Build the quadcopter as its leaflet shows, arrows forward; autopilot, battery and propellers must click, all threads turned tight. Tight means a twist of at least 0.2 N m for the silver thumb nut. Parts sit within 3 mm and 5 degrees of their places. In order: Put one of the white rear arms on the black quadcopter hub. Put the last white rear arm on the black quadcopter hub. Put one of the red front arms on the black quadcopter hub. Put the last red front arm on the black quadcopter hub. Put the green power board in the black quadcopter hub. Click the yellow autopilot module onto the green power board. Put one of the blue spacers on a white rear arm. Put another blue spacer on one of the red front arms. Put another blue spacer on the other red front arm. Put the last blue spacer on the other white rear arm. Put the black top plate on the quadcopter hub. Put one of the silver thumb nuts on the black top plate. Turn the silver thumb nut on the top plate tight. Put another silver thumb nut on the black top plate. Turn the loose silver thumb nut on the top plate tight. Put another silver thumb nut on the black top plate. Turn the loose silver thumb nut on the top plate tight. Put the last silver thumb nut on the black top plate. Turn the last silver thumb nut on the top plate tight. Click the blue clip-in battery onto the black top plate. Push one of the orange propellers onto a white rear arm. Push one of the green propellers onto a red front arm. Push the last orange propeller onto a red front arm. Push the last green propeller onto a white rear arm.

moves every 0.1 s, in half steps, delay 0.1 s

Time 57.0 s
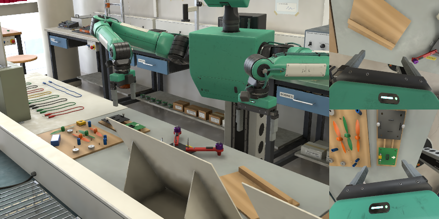C519 R454640666500600500570500572102e420567751 L570629547500600501424500565110e659582574

R516562504498522500500e490534480 L520498480500488498500
R508556502498510500500e490534484 L508498492498494498500
R504544502
R502532502
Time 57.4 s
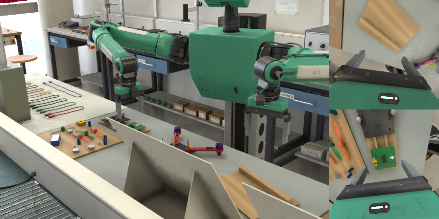C519 R456651666500600499577500564102e418574748 L573629544501600500420501560110e660582574

R502518502
R500508502500500500500
hold
hold
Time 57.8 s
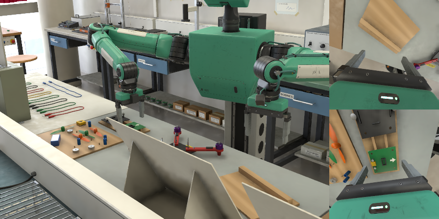C519 R456655666500600499577500564102e418575747 L573629544501600500420501561110e660582574

hold
hold
R502498502
R502496504
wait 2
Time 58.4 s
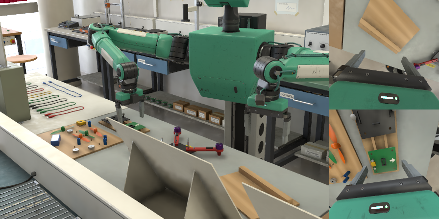C519 R457655666500600499577500564102e418575748 L573629544501600500420501561110e660582574

hold
R502502502
R500506502
R500516502
R500528502
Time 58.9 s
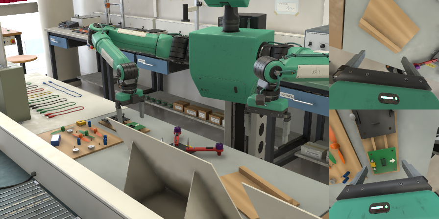C519 R456657666500600499577500564102e418576747 L573629544501600500420501561110e660582574

R500532500
R500532500e496528488
R500522502500500502500e496526492
R500510504
